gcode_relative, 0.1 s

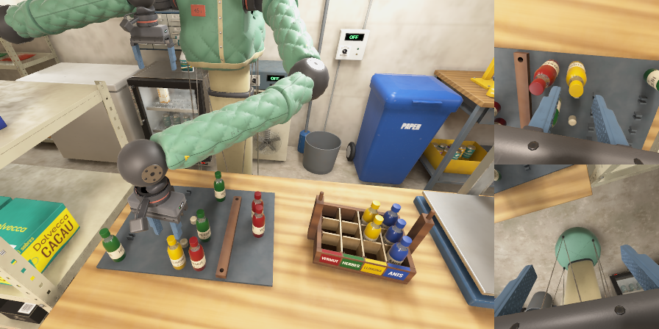R 488 -98 398, 0 0 -100, 0 -100 0, 110. L 966 108 161, 0 0 -100, -8 -100 0, 42. Base. Camera 1276 360 643, -77 -14 -62, -18 98 -1

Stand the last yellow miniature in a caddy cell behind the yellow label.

T2 G91 G1 X-1.1 Y0.2 Z-8.9
